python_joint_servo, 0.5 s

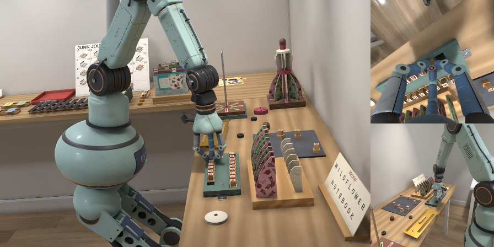R joints 32 22 120 13 31 -75, 332 -212 40, 1 3 -100, 85 53 2, 11, tips 0 -14 146, 10 6 147, -12 8 147. Torso joints 228. Base. Camera 525 -1549 604, -18 93 -31, 98 16 -11
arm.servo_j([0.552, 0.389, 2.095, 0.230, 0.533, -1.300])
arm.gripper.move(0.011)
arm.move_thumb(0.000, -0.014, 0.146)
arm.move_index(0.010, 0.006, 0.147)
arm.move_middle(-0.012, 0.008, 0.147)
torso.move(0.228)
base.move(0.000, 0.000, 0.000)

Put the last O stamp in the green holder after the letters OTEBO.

arm.servo_j([0.551, 0.391, 2.094, 0.230, 0.531, -1.301])
arm.gripper.move(0.032)
arm.move_thumb(0.000, -0.024, 0.146)
arm.move_index(0.018, 0.011, 0.146)
arm.move_middle(-0.021, 0.013, 0.146)
